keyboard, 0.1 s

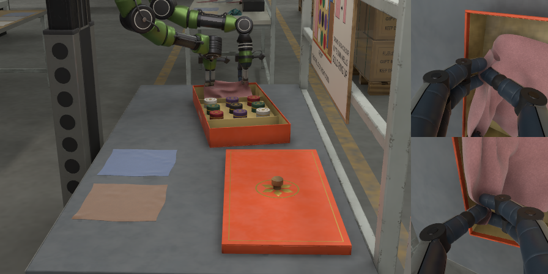R 2 588 2315, -5 92 39, 11 39 -91, 0, tips 0 1 142, 12 8 147, -12 13 143. L 151 587 2333, -5 92 40, 11 40 -91, 0, tips 0 9 145, 12 0 146, -12 0 146. Base. Camera 1480, -1 34 94, 100 2 0

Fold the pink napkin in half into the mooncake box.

R> f1 w1 L> f1 w1
